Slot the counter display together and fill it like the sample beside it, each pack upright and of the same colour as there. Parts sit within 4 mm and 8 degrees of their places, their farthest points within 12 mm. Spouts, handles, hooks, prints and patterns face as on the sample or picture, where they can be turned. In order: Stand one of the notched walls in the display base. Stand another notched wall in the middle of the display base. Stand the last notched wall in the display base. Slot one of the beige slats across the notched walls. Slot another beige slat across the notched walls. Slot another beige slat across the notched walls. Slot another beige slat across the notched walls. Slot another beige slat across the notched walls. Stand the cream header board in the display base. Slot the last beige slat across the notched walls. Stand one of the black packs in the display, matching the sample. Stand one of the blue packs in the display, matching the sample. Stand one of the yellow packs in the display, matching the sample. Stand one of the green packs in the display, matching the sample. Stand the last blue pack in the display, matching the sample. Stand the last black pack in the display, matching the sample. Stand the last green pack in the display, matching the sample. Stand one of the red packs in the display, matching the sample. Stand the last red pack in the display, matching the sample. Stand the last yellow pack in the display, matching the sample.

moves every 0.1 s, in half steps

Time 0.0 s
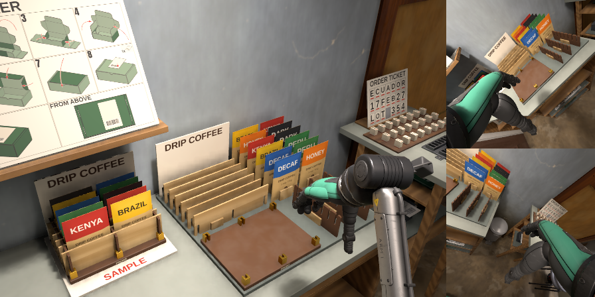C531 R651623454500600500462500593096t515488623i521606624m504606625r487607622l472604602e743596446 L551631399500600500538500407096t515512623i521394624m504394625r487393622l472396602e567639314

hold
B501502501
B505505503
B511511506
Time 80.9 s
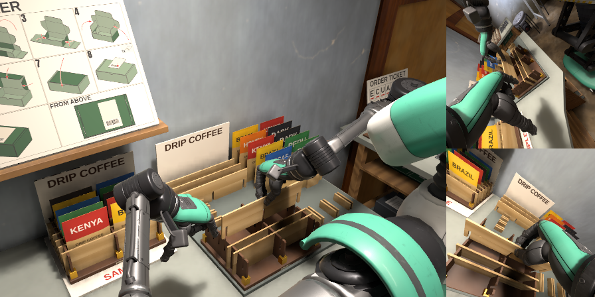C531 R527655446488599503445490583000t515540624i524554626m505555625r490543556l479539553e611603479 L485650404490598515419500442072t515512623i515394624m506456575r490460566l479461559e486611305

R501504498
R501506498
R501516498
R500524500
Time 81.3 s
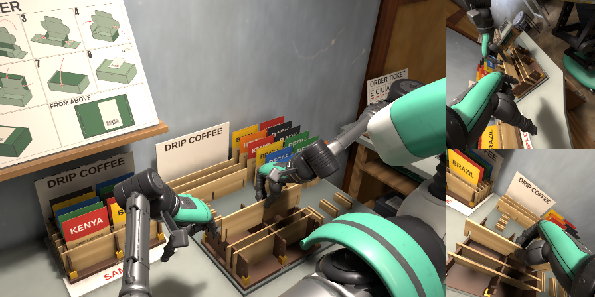C531 R527657446488599503445490583000t515540624i524554626m505555625r490543556l479539553e611604479 L485650404490598515419500442072t515512623i515394624m506456575r490460566l479461559e486611305

R500528500500500503500
R500530500
R502530501500500500500
R500528500
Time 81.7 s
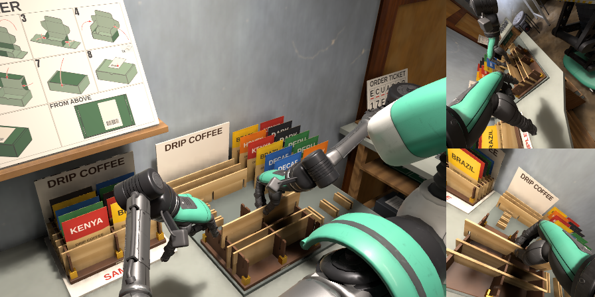C531 R527663446487599504445490583000t515540624i524554626m505555625r490543556l479539553e611606480 L485650404490598515419500442072t515512623i515394624m506456575r490460566l479461559e486611305

R500524500
R501520498
R501512498
hold
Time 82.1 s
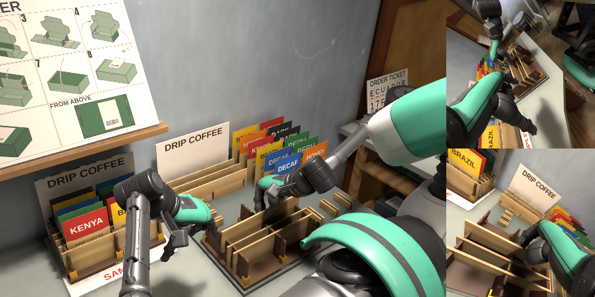C531 R527666446487599504445490583000t515541624i524554626m505555625r490543556l479539553e610608480 L485650404490598515419500442072t515512623i515394624m506456575r490460566l479461559e486611305

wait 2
Rt501510497i499495498m500496498l500499501
Rt499500500i500499500m500499500l500500501
Rt500499500i500501500m500501500l500501500
Rt500498500i500502500m500502500l500501500
Rt500498500i499502500m500502500
Rt500497500i499503500m500503500
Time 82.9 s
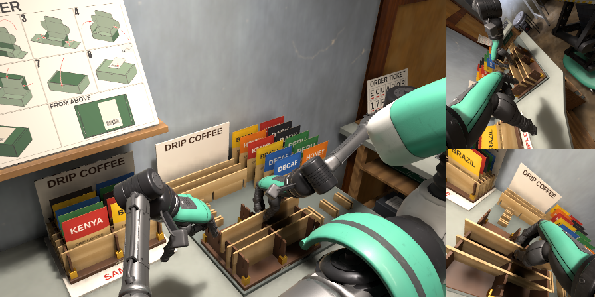C531 R527666446487599503445490583004t514538624i524556626m506557625r490544556l478540554e610608480 L485650404490598515419500442072t515512623i515394624m506456575r490460566l479461559e486611305

hold
Ri500503499m500501500r500498504l500500502
Rt501499500r500499503
Ri501501499r500498507
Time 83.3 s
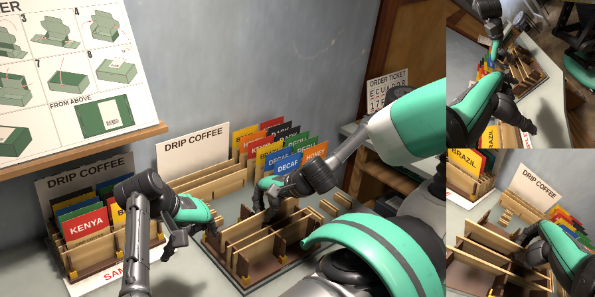C531 R527666446487599503445490583009t515536624i523559625m506559625r490542559l478540555e610608480 L485650404490598515419500442072t515512623i515394624m506456575r490460566l479461559e486611305

Rm501500500r500499504l500500502
Rt500499500r500500504
R500486500r500500502
R500462500r500500502l501500502
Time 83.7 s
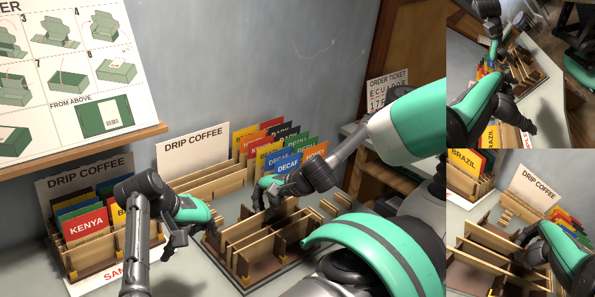C531 R527664446487599503445490583009t515535624i524559625m507559625r490541563l478540557e610608480 L485650404490598515419500442072t515512623i515394624m506456575r490460566l479461559e486611305

R492440511
R478426531501500498500r500500502
R460442555l500500501
R445480576502498497500r500499501
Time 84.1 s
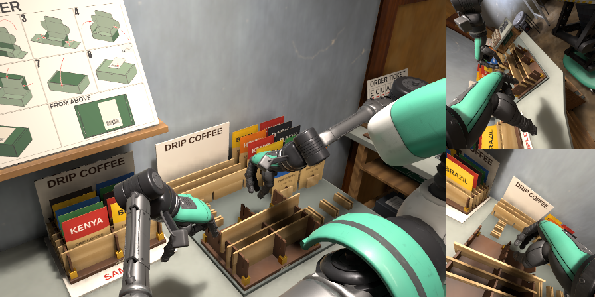C531 R521652454488599504445490583010t515535624i524559625m507559625r490541565l479540559e612602479 L486650404490598515419500442072t515512623i515394624m506456575r490460566l479461559e486611304

R438516589504498498500 L507500507
R436530592504498498500r500499501 L519502521
R437536590504498498500 L538504540
R437538590504498498500 L553508556
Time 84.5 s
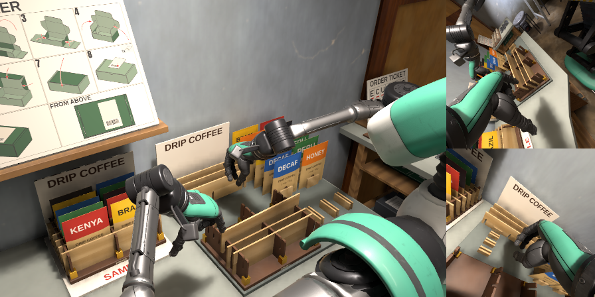C531 R508658472491599506443490582010t515535624i524559625m507559625r490540566l479540559e608605478 L491650409490598514419500442072t515512623i515394624m506456575r490460566l479461559e484612308

R437538590504498498500 L564510569
R437536590504498498500 L568510574e467518570
R446538574506498499500 L571508576e469512576
R462542552 L572508574
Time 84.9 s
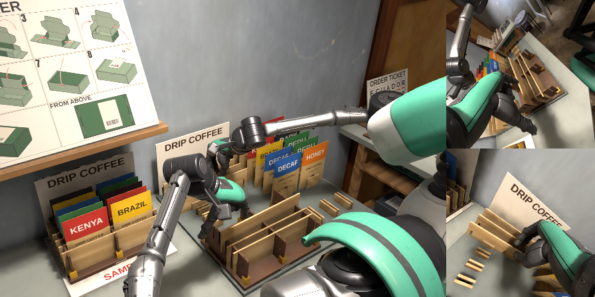C531 R497665487493599508442489581010t515535624i524559625m507559625r490540566l479540559e600610475 L503652422490598514418500442072t515512623i515394624m506456575r490460566l479461559e477616322

R480534528504498501500 L573510573
R493520513 L570510573
L569508575
L569508572e495508595
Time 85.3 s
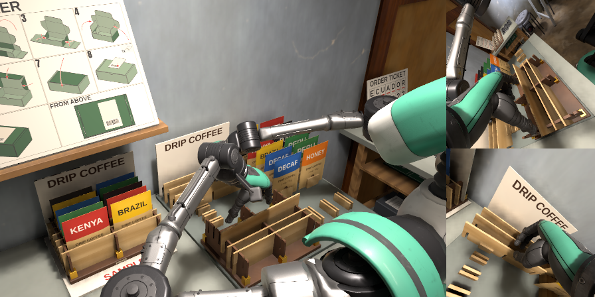C531 R494670491493599510441488580010t515535624i524559625m507559625r490540566l479540559e597612473 L519654439490598514418500442072t515512623i515394624m506456575r490460566l479461559e473619341

L558514559e500504579
L539522541
L519522521
L507512507
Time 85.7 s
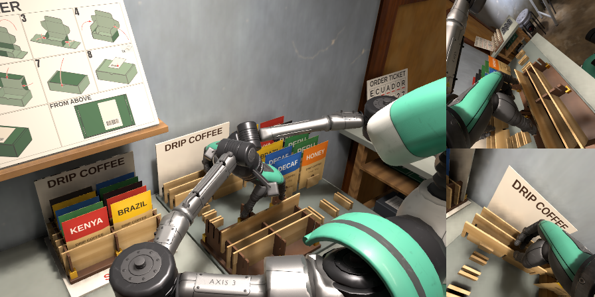C531 R494670491492599510441488580010t515535624i524559625m507559625r490540566l479540559e598612474 L526658447490598515418500442072t515512623i515394624m506456575r490460566l479461559e473621353

R500498497
hold
hold
L491486489
L478474476
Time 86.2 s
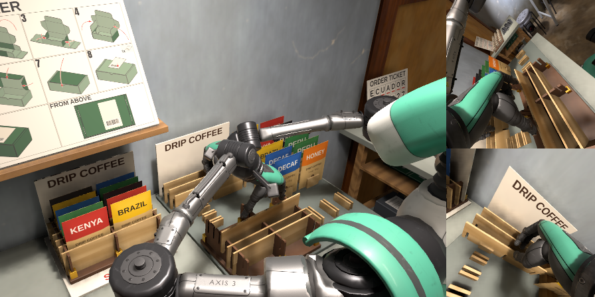C531 R494670491492599510441488580010t515535624i524559625m507559625r490540566l479540559e597612474 L526658447490598515418500442072t515512623i515394624m506456575r490460566l479461559e473621353

L458474455
R501494498 L443484436
R504474495 L432488426
R511452491 L429488424
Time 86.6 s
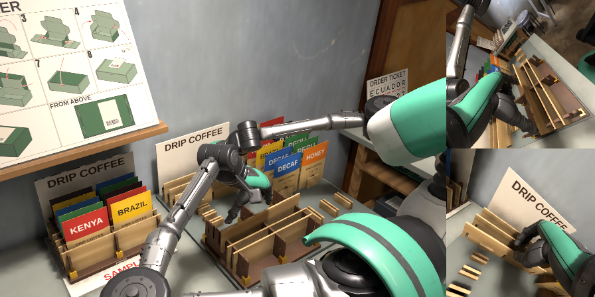C531 R494668491492599510441488580010t515535624i524559625m507559625r490540566l479540559e598612474 L515654435490598515418501442072t515512623i515394624m506456575r490460566l479461559e473619337

R535440476 L429488424
R562442459 L432490423
R583452447 L431490425
R592464441501500498500 L431490425
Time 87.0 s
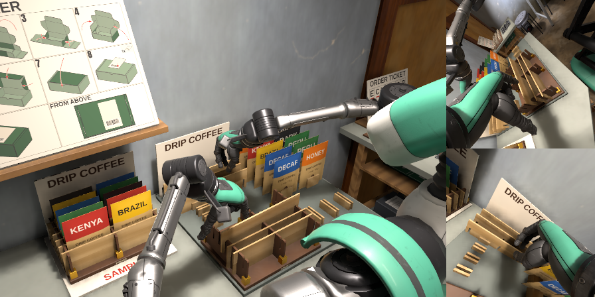C531 R505656484492599510441487580010t515535624i524559625m507559625r490540566l479540559e608605478 L501652420490598515418501442072t515512623i515394624m506456575r490460566l479461559e478615318

R592470438 L431488428
R592470438501498498500 L436490431
R593470437 L448492445
R595474438501500498500 L464494461
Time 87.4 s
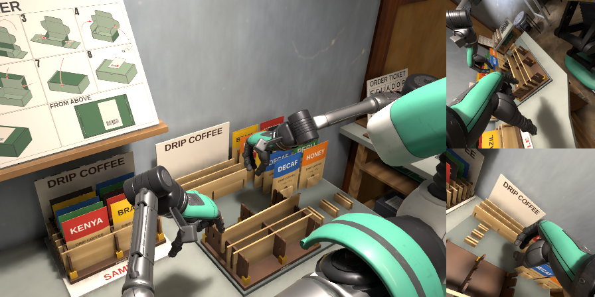C531 R524650471491599512441486579010t515535624i524559625m507559625r490540566l479540559e621601482 L488650406490598515419501442072t515512623i515394624m506456575r490460566l479461559e485611306

R592488438501500498500 L482496480
R587510442501500498500
R566548457
R542578473500500497500
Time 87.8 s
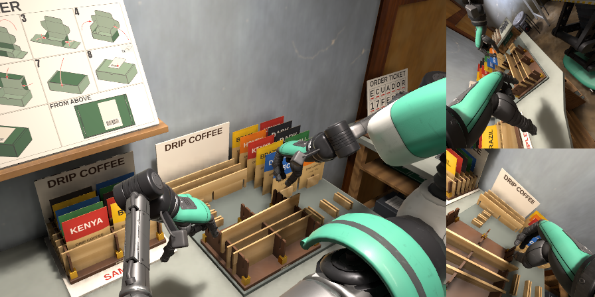C531 R541652460491599513441484579010t515535624i524559625m507559625r490540566l479540559e631601483 L486649403490598515418500442072t515512623i515394624m506456575r490460566l479461559e486611304

R518582489
R505562496
R501534498
hold
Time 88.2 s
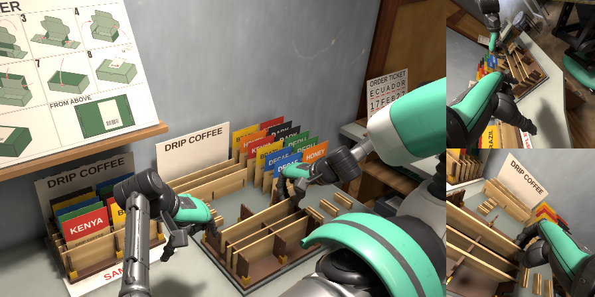C531 R543665459492599513440485579010t515535624i524559625m507559625r490540566l479540559e630606484 L485650404490598515418500442072t515512623i515394624m506456575r490460566l479461559e486611304

hold
L500500500
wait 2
R499498502
hold
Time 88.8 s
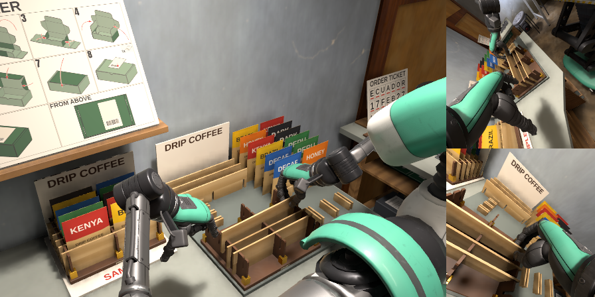C531 R543665458492599512440485579010t515535624i524559625m507559625r490540566l479540559e630606484 L485650404490598515419500442072t515512623i515394624m506456575r490460566l479461559e486611304

hold
hold
Rt500505500i500496500m500495500
hold
Ri500495500m500495500
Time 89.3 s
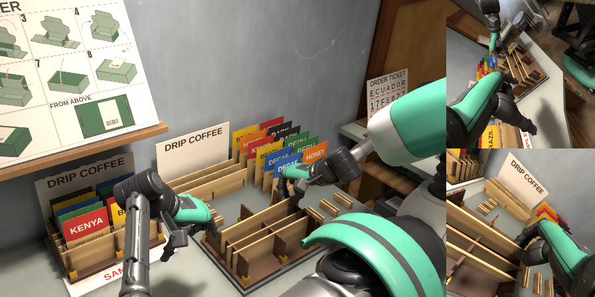C531 R543665459492599512440485579004t515537624i524557625m507556625r490540566l479540559e630606484 L485650404490598515419500442072t515512623i515394624m506456575r490460566l479461559e486611304

Rt500499500i500495500m500495500
Ri500495500m500499500
Rt501505499i499499500m499498499
Rt501514496i498497498m499496497r500500498l500500499
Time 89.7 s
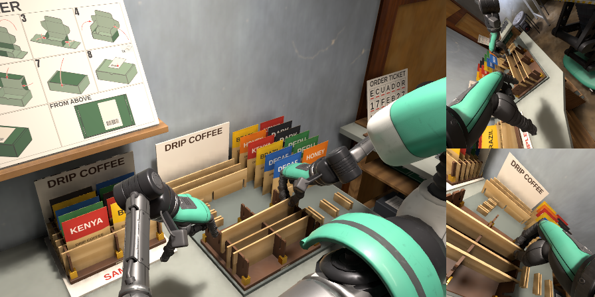C531 R543665459492599513440485579002t515536625i524553626m506554626r490540566l479540559e630606484 L485650404490598515419500442072t515512623i515394624m506456575r490460566l479461559e486611304

Rt502521492i498494496m499492495r500500497l501500497
Rt502521492i498492496m499491495
R501498498i498491496r500500497
Rr500500497l500500498
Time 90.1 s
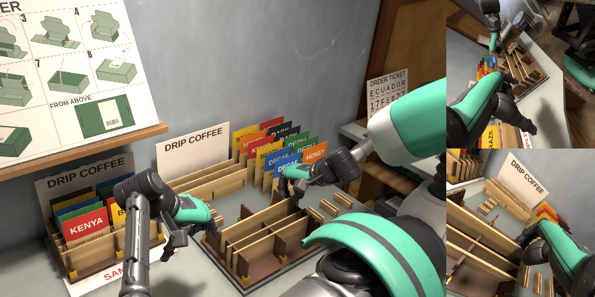C531 R543665458492599512440486579000t515540624i524554625m505554625r491540563l479540556e630606484 L485650404490598515419500442072t515512623i515394624m506456575r490460566l479461559e486611304

R502498497m500490495l500500498
Rr500500497l500500498
Rr500500497l500501498
R501502498
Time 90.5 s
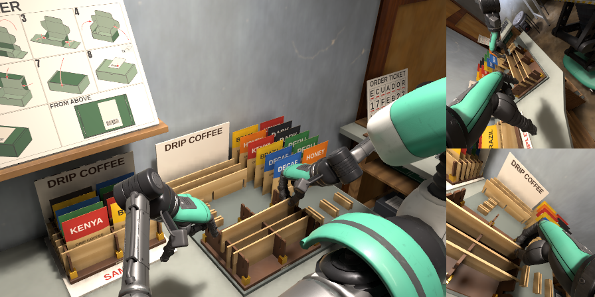C531 R544665458492599513440485579000t515540624i524554625m506554625r491540560l479540554e630606484 L485650404490598515419500442072t515512623i515394624m506456575r490460566l479461559e486611304

R501508498r499501497l500501498
R501510498
hold
Rr500501499l500501499
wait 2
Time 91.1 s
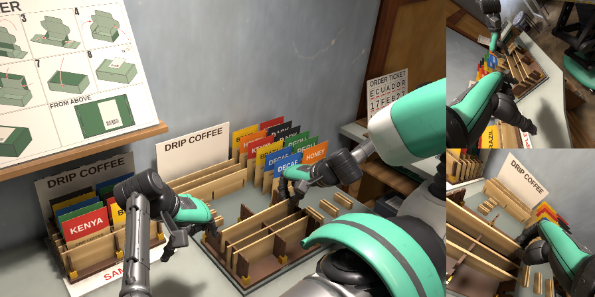C531 R544665458492599513441485579000t515540624i523554625m506554625r490541557l478542551e630607484 L485650403490598515419500442072t515512623i515394624m506456575r490460566l479461559e486611304

R501502498497500498500r500502499
R500496500494500495500
R500496500
hold
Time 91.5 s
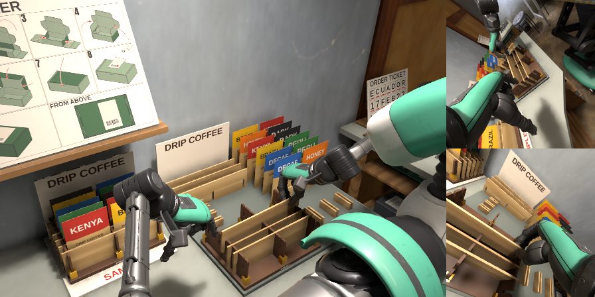C531 R544665458494599510440488579000t515540624i524554625m506554625r490543556l478542551e630606484 L485650404490598514419500442072t515512623i515394624m506456575r490460566l479461559e486611304

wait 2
R502496497498500499500
R504496495
R504496495498500499500t501518493
R502498497
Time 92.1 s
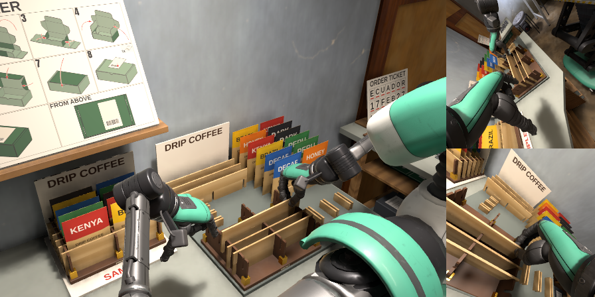C531 R544665458495599509440489579000t515540624i524554625m506554625r490543556l478542551e630606484 L485650404490598514419500442072t515512623i515394624m506456575r490460566l479461559e486611304

R501500498
R501504498
R500508500
R500510500
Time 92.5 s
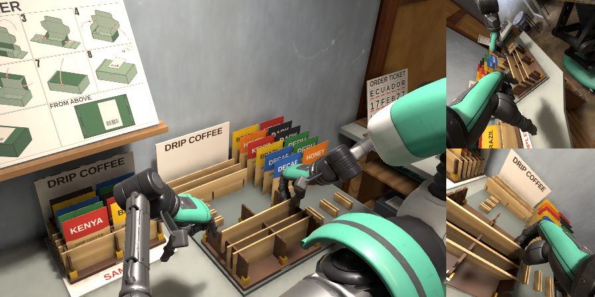C531 R544665458494599509440489579000t515540624i523554625m506554625r490543556l478542551e630607484 L485649403490598515419500442072t515512623i515394624m506456575r490460566l479461559e486611304

R501510498
hold
hold
R502508501
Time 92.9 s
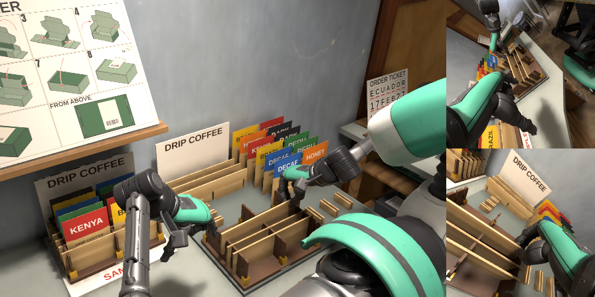C531 R544666457494599509440489579000t515540624i523554625m506553625r490543556l478542551e630607484 L485650403490598515419500442072t515512623i515394624m506456575r490460566l479461559e486611304

R500500500500500500500
hold
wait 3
Rt501512496i499494498m500494497
R502504501t500503499i500499499m500498499
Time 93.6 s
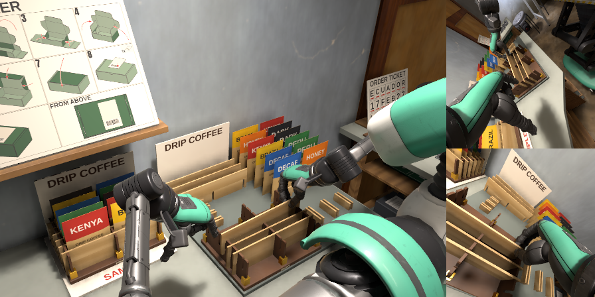C531 R544666457494599509440489579000t515540624i524554625m507554625r490543556l478542551e630607484 L485650404490598515419500442072t515512623i515394624m506456575r490460566l479461559e486611304

R502508501t500499500i500501500m500501500
R502508501500500497500t500499500i500502500m500502500
Rt500498500i500502500m500502500
R500500500500500500500t500498500i500502500m500502500
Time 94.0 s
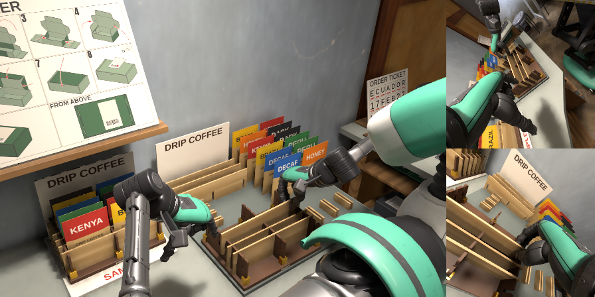C531 R544667458496599509440490579003t515538624i524556625m507556625r490543556l478542551e630607484 L485650404490598515419500442072t515512623i515394624m506456575r490460566l479461559e486611304

Rt500498500
Rm500502500
Rt500499500r500499502l500500503
Rt500499500i500501500r500498506l501498505
R502494501m500501500r500498505l500499503
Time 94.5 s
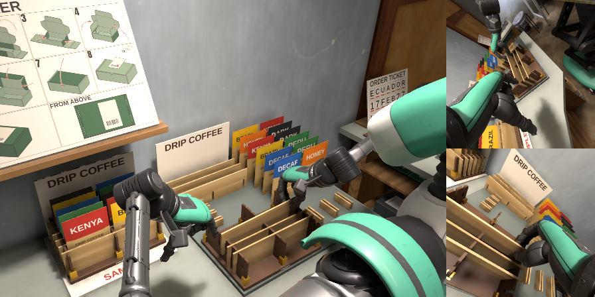C531 R544667457495599509440490579007t514536624i524558625m507558625r490542557l478542552e630607484 L485650404490598515419500442072t515512623i515394624m506456575r490460566l479461559e486611304

R502474501r500497504l501498505
R500450500r500498503
R497426500r500499503
R487420508l500500502
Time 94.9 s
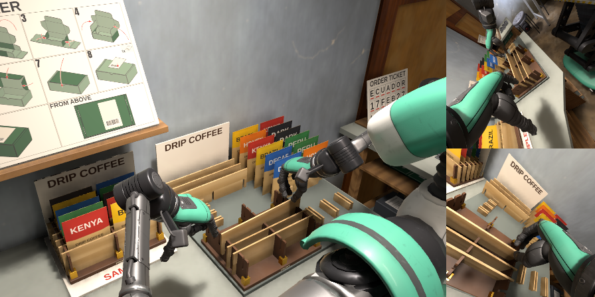C531 R544658458495599509440489579008t514535624i524558625m507559625r490539563l479539558e631603483 L485650404490598515419500442072t515512623i515394624m506456575r490460566l479461559e486611304

R458440527r500500502
R433472545r500501502l500500501
R418500554499500502500
R416514558 L504500505
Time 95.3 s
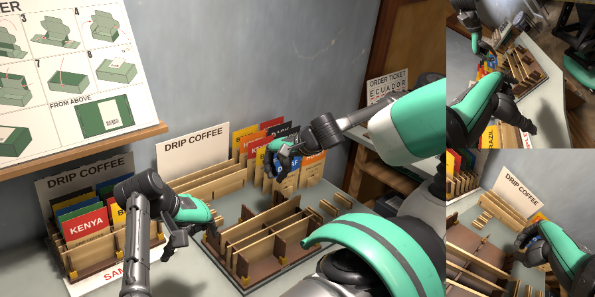C531 R532650465495599509440490579008t514535624i524559625m507559625r490540566l479539560e625601482 L485650404490598515419500442072t515512623i515394624m506456575r490460566l479461559e486611304

R415522559500502503500 L517500517
R415522559 L535502533
R416522558 L552506550
R415522559502500504500 L565508564
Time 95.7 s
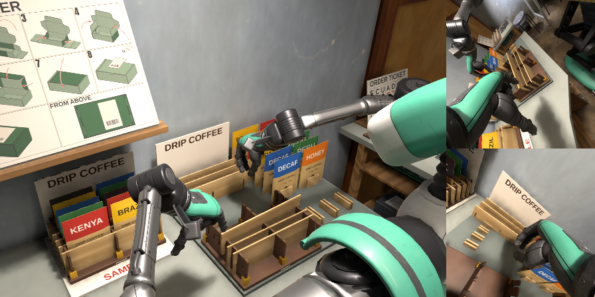C531 R517654476495599509441490580008t514535624i524559625m507559625r490540566l479539560e614604480 L490650408490598514419500442072t515512623i515394624m506456575r490460566l479461559e483613309

R415522559 L572508572
R417528556 L576508572
R428540549 L576508572500500500500
R443552538502500504500 L574508571e476520591
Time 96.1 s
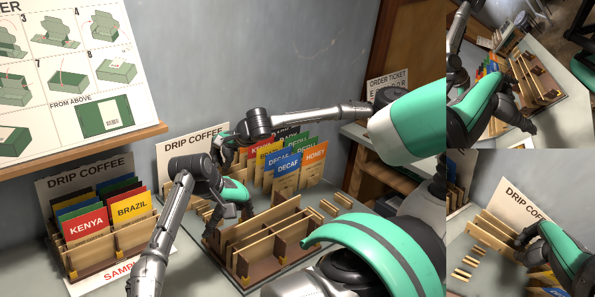C531 R498660488494599509441489580008t514535624i524559625m507559625r490540566l479539560e601608475 L507652424490598514418500442072t515512623i515394624m506456575r490460566l479461559e476618325

R469554522 L576506572e482516596
R489546509 L576506572e488514598
R499528502 L576508572503502500500e496514601
L574508571
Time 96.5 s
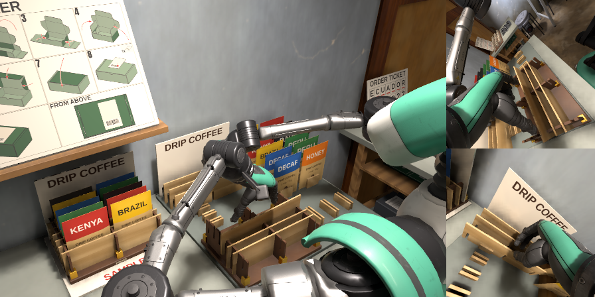C531 R494669491493599509441488580008t514535624i524559625m507559625r490540566l479539560e597613473 L522654439490598514418500443072t515512623i515394624m506456575r490460566l479461559e473621345

L572506572
L565510564500500500500
L548520547
L529524528
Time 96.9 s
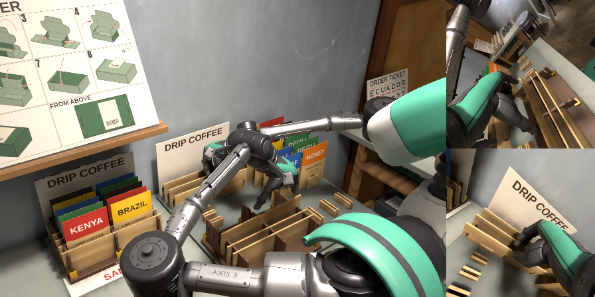C531 R494669491492599510441488580008t514535624i524559625m507559625r490540566l479539560e597613474 L535656452490599514418500443072t515512623i515394624m506456575r490460566l479461559e475624364

L512518511
hold
hold
hold
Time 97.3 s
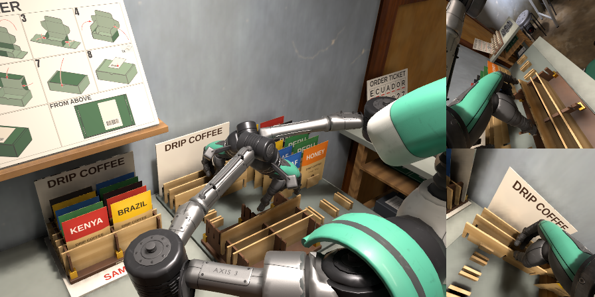C531 R494669491492599510441488580008t514535624i524559625m507559625r490540566l479539560e597613474 L537658454490598514418500443072t515512623i515394624m506456575r490460566l479461559e476625365

hold
hold
R501500498
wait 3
L502502501
L505504504499500502500
L506508505498500503500
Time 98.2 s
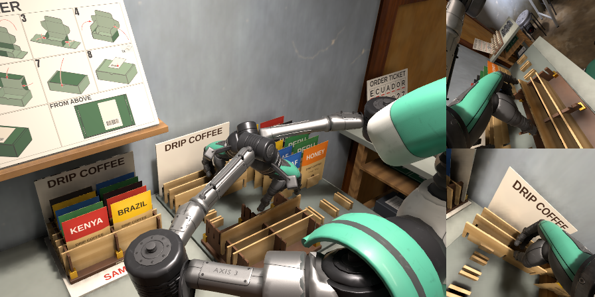C531 R494670491492599510441488580008t514535624i524559625m507559625r490540566l479539560e598613474 L537659454490598514418500443072t515512623i515394624m506456575r490460566l479461559e476625366

L508508506498500503500
L506510502
L503510500
L501512498
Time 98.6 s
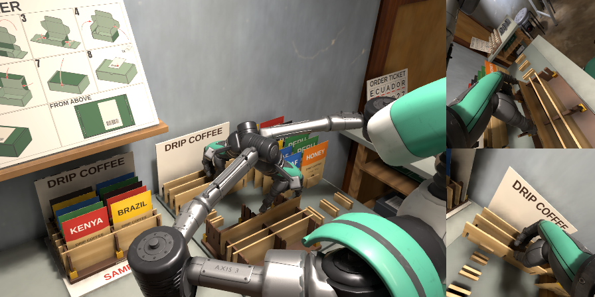C531 R494670491492599510441488580008t514535624i524559625m507559625r490540566l479539560e598613474 L538661455488598513418498443072t515512623i515394624m506456575r490460566l479461559e477626367

L500514500
L500516500
Li501502501
hold
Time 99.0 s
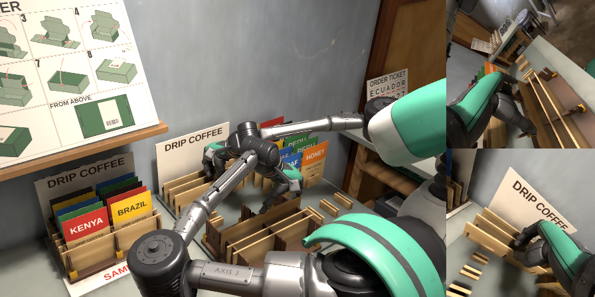C531 R494669491492599510441488580008t514535624i524559625m507559625r490540566l479539560e597613474 L539662454489598514418499443073t515513623i514392623m506456575r490460566l479461559e477626367

Li502503501
hold
hold
L498512499498500503500i501503501
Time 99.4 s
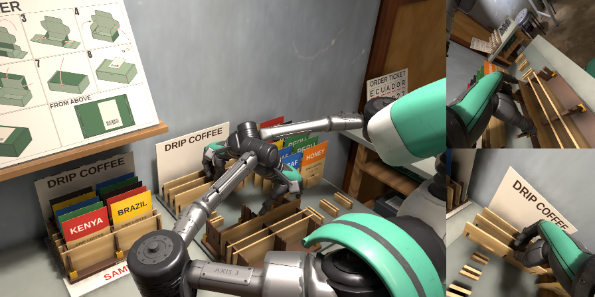C531 R494670491492599510441488580008t514535624i524559625m507559625r490540566l479539560e597613474 L538663455489598514418499443072t515513623i516394623m506456575r490460566l479461559e477627367

L500512497
L498514496
L497514498i501504502
L498512499i500502501
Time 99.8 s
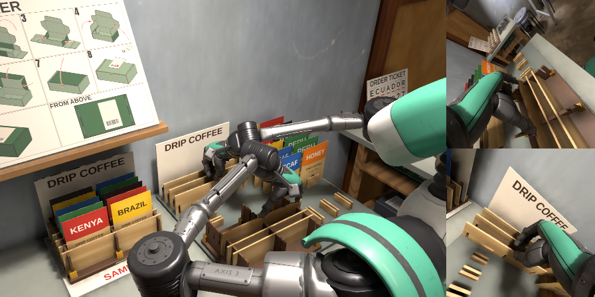C531 R494669491492599510441488580008t514535624i524559625m507559625r490540566l479539560e598613474 L538665454488598513418498443071t515512623i516395624m506456575r490460566l479461559e477627366

L498510499
Li500501500
R500500500
Li499497499
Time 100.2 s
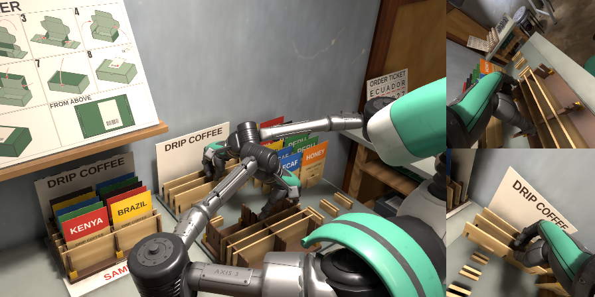C531 R494670491492599510441488580008t514535624i524559625m507559625r490540566l479539560e598613474 L538666454488598513418498443069t515512623i516400625m506456575r490460566l479461559e477628366

hold
hold
hold
L501498498
hold
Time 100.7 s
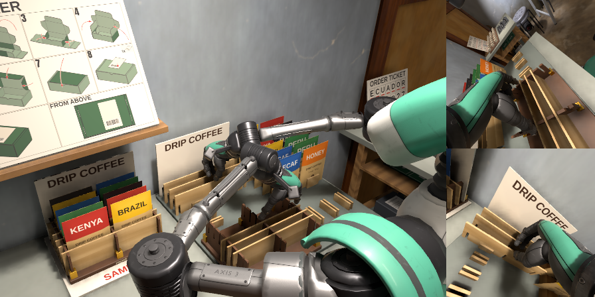C531 R494669491492599510441488580008t514535624i524559625m507559625r490540566l479539560e598613474 L538666454488598513418498443071t515512623i515395624m506456575r490460566l479461559e477628366

hold
hold
R500514500 L487502491e495494484
R500530500 L471504482501500498500e490494466
R498538499 L462506475
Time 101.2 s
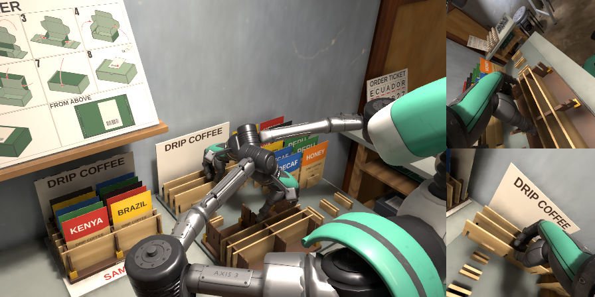C531 R494672491492599509441488580008t514535624i524559625m507559625r490540566l479539560e597614473 L535666452488598513418498443071t515512623i515395624m506456575r490460566l479461559e476627363

R500532500 L462506475502500497500
R500520500 L464508474
L469510478501500498500
L481514486
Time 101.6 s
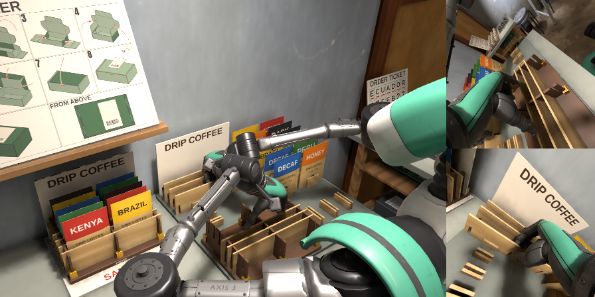C531 R494677491492599510441488580008t514535624i524559625m507558625r490540566l479539560e597616473 L528668447490598515418500443071t515512623i515395624m506456575r490460566l479461559e474627354

L492516494
L500512500
Li501500500
R500500500
